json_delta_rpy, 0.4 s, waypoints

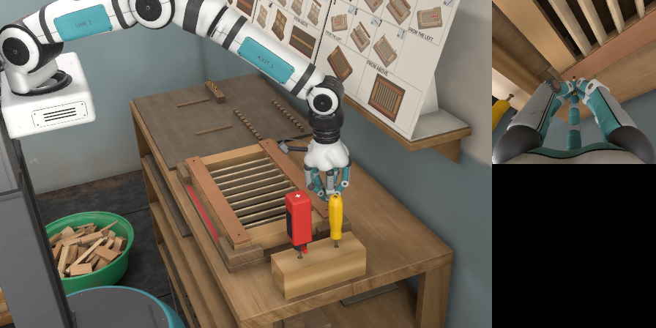R 625 -408 105, 0 0 -100, 100 1 0, 0, tips 0 -7 145, 7 -2 146, 5 6 145, -4 7 145, -7 -2 145. Base. Camera 106 -1463 882, 26 83 -50, 94 -34 -8

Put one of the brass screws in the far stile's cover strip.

{"arm": {"position": {"x": -0.4, "y": 0.0, "z": -10.2}, "rotation": {"roll": 0.0, "pitch": -1.3, "yaw": 0.0}, "thumb": {"thumb_x": 1.0, "thumb_y": 10.9, "thumb_z": -7.0}, "index": {"index_x": -12.4, "index_y": 4.7, "index_z": -8.3}, "middle": {"middle_x": -5.9, "middle_y": -9.5, "middle_z": -6.7}, "ring": {"ring_x": 7.8, "ring_y": -11.0, "ring_z": -8.7}, "little": {"little_x": 12.0, "little_y": 4.9, "little_z": -8.0}}, "base": {"forward": 0.0, "left": 0.2, "turn_left": 0.0}}
